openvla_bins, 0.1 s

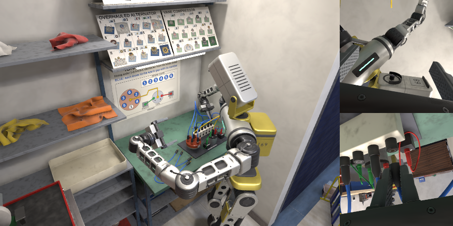R 330 43 1699, 31 90 -30, 92 -21 34, 14. L -1 88 1075, 72 -25 65, -39 -92 9, 110. Base. Camera 1043, -1 -86 -52

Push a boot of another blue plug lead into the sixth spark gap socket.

128 129 129 128 128 128 0 128 128 128 128 128 128 255 128 128 128
